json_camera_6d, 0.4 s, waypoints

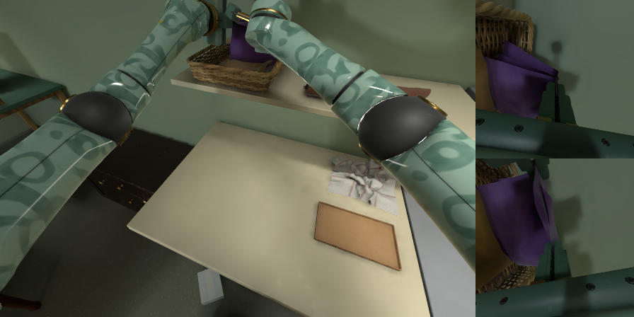R 84 -378 525, 13 -60 79, 8 -79 -61, 3. L -16 -414 556, 47 -52 72, 7 -79 -61, 3. Base. Head 6 46. Camera 1405, 0 -70 -72
{"right": {"position": [0.084, -0.378, 0.525], "rotation": [-0.989, -0.136, 0.054, 0.075, -0.791, -0.607], "gripper": 0.003}, "left": {"position": [-0.016, -0.414, 0.556], "rotation": [-0.881, -0.337, 0.331, 0.070, -0.786, -0.614], "gripper": 0.003}, "base": [0.000, 0.000, 0.000], "head": [0.101, 0.800]}

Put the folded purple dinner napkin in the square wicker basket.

{"right": {"position": [0.073, -0.342, 0.521], "rotation": [-0.970, -0.244, -0.025, 0.242, -0.938, -0.246], "gripper": 0.000}, "left": {"position": [-0.029, -0.376, 0.551], "rotation": [-0.896, -0.315, 0.312, 0.241, -0.937, -0.253], "gripper": 0.000}, "base": [0.000, 0.000, 0.001], "head": [0.101, 0.801]}
